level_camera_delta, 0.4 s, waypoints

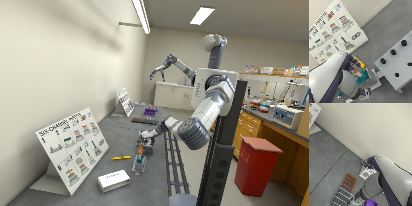R 40 102 1437, 0 100 0, -100 0 -2, 96, tips 15 -12 123, 21 106 124, 4 106 125, -13 107 122, -28 104 102. L -6 484 899, -12 99 0, 99 12 -3, 47, tips 15 -5 124, 15 -89 126, 6 -44 71, -10 -41 66, -22 -39 60. Base. Camera 565, 3 22 98, 99 -12 0

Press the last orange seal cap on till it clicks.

R497501499500500500500 L503492499501499495501t500500500i500499500m500500507r500500500l500500500 B500500499
